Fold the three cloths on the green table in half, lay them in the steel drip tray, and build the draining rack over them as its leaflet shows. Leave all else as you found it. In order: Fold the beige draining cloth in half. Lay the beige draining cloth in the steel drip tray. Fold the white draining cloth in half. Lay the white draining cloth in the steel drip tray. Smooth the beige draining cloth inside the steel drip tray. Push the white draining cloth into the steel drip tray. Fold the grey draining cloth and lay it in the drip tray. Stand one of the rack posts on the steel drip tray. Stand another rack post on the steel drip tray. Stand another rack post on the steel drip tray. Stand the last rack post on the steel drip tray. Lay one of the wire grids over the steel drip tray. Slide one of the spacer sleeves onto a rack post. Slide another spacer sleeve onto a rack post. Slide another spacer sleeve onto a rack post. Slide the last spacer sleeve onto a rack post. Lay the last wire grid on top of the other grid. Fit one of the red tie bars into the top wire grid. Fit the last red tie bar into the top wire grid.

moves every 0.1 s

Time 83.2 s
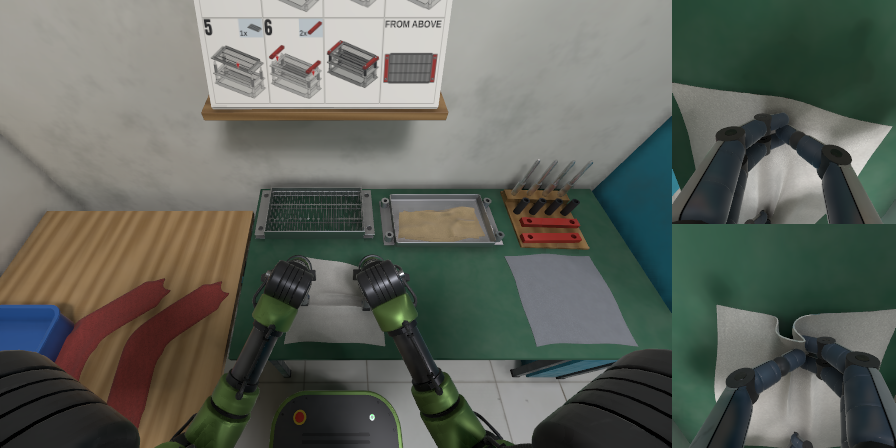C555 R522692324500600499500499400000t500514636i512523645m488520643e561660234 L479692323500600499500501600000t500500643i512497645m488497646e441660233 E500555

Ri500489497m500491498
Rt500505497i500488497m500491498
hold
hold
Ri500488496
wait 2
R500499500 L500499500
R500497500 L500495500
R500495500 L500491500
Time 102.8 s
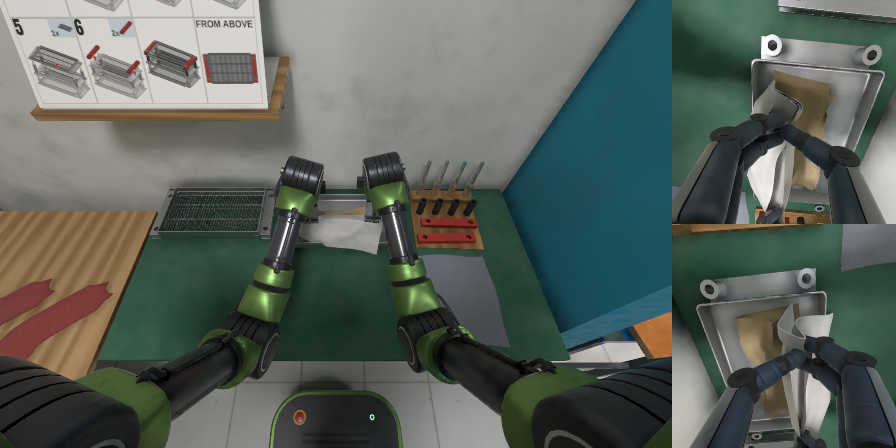C555 R523670381500600498500498400000t500513637i512522645m488517644e543647287 L481670376500600498500502600000t500505642i512493644m488494645e457648285 E500555

R500512518499500500500 L500512518499500500500
R500512517499500500500 L499512517499500500500
R500512516499500500500 L500512516499500500500
R500512515499500500500 L500512515498500500500
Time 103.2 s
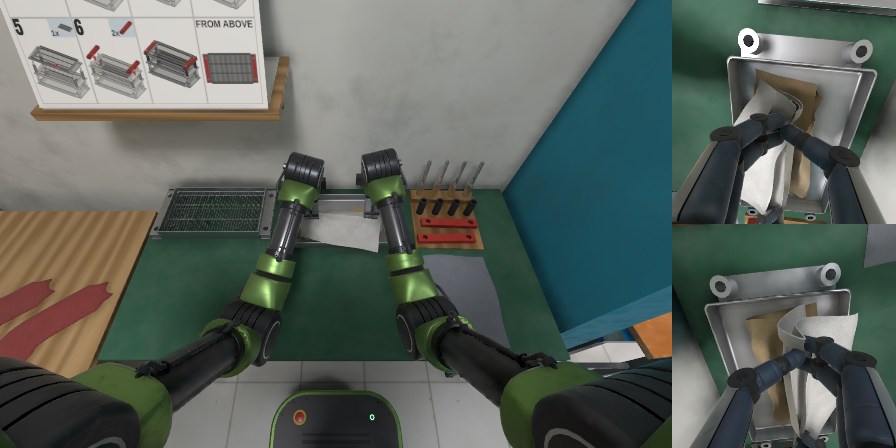C555 R523675388500600496500496400000t500513637i512522645m488517644e542644292 L481675384500600496500504600000t500505642i512493644m488494645e457645289 E500555

R500512514498500500500 L500512514
R500511513 L500511514499500500500
R501511512 L499511513499500500500
R501511512499500500500 L499510512499500500500
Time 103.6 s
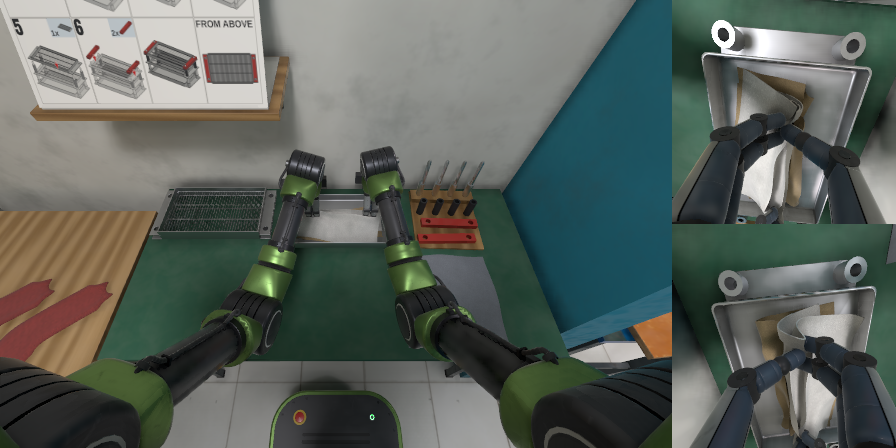C555 R523680392500600494500494400000t500513637i512522645m488517644e542642296 L481680389500600494500506600000t500505642i512493644m488494645e458643293 E500555

R500510512 L499510511
R500509511499500500500 L500509511499500500500
R500508510 L500509510
R500507509499500500500 L500508509499500500500
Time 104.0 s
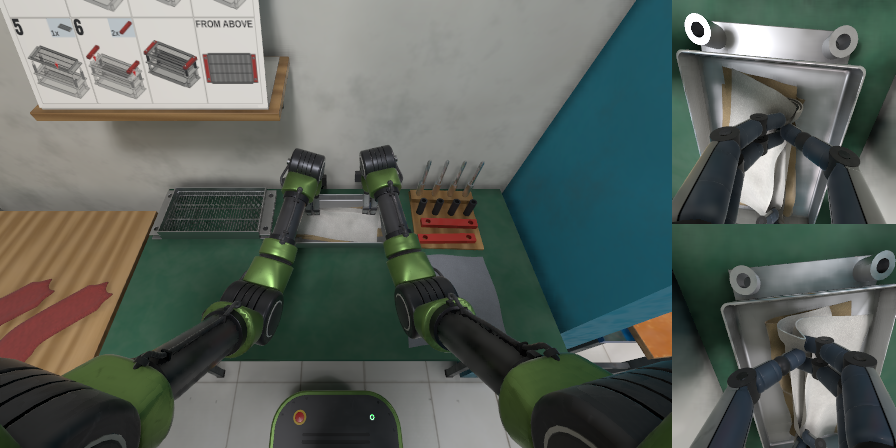C555 R523683397500600492499492400000t500513637i512522645m488517644e542639299 L481683393500600492500508600000t500505642i512493644m488494645e458640297 E500555

R500506508 L500506508
R500504505 L500504505
hold
hold
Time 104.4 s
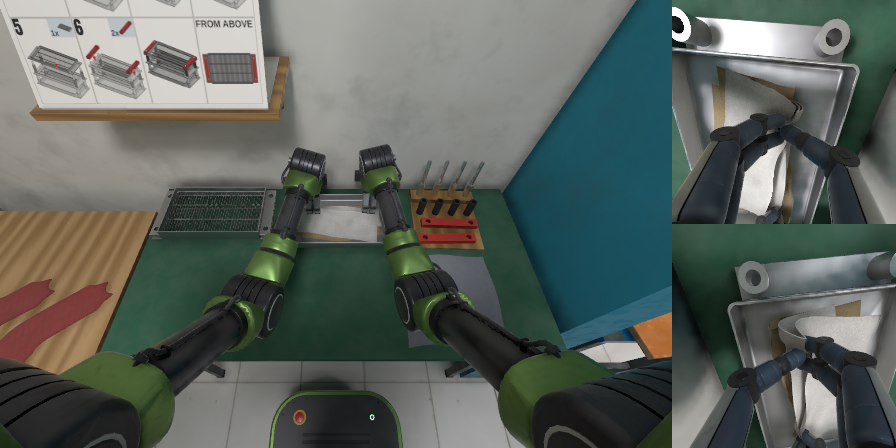C555 R523685399500600491499491400000t500513637i512522645m488517644e541637302 L481685395500600491500509600000t500505642i512493644m488494645e459639299 E500555

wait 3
L499499499
hold
hold
R500497499
R500494500
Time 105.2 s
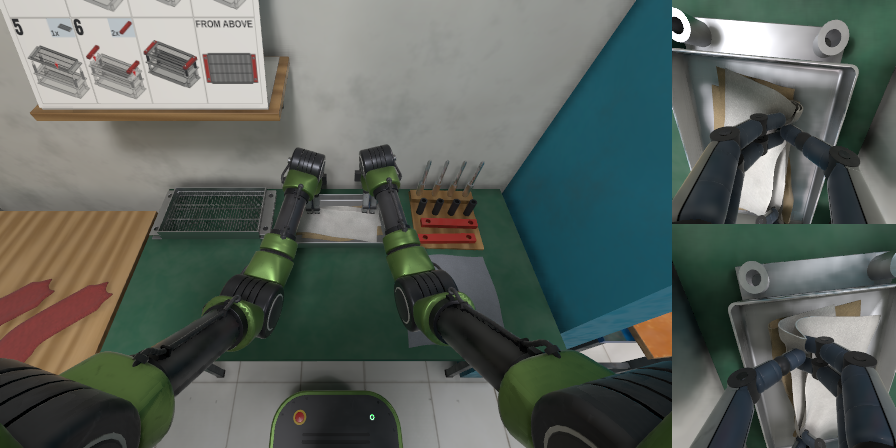C555 R523685399500600492499492400000t500513637i512522645m488517644e541638302 L481685395500600491500509600000t500505642i512493644m488494645e459639299 E500555

R500491502
R499490503501499500500
R499489504
R498489504
